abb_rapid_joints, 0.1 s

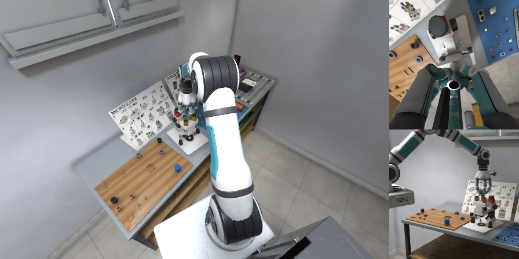R joints 15 37 85 1 58 136, 648 -150 253, 0 1 -100, -87 -49 -1, 19, tips 0 -18 146, 17 -6 145, 11 14 146, -10 14 146, -17 -6 146. Torso joints 721. Base. Camera 11 149 904, 58 -31 -75, -48 -88 0
MoveAbsJ [14.7,36.8,85.3,0.9,58.0,135.7], vmax, fine, tool0;
g_MoveTo 19.4;
Set_thumb [0.0,-18.1,145.5];
Set_index [16.8,-6.3,145.2];
Set_middle [11.0,13.8,145.5];
Set_ring [-10.4,14.1,145.5];
Set_little [-17.2,-5.9,145.5];
Set_torso [720.8];
Set_base [0.0,0.0,0.0];

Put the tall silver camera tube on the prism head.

MoveAbsJ [14.7,36.7,85.6,0.9,57.6,159.2], vmax, fine, tool0;
g_MoveTo 4.6;
Set_thumb [0.0,-4.9,138.1];
Set_index [-3.0,2.8,132.2];
Set_middle [0.0,-4.3,132.5];
Set_ring [-0.2,-1.4,135.1];
Set_little [3.8,-0.9,132.5];
Set_base [0.2,0.0,0.0];
